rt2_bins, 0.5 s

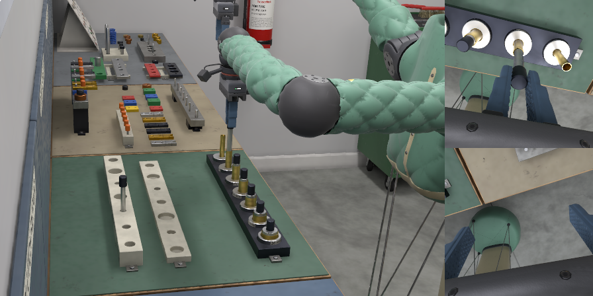R 623 -401 305, 0 0 -100, 0 -100 0, 110. L 641 -50 163, 0 0 -100, 9 -100 0, 17. Base. Camera 922 1613 737, -15 -92 -36, -99 14 5

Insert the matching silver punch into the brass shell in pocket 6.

0 128 128 128 128 128 128 0 128 128 93 128 128 128 233 128 128 128
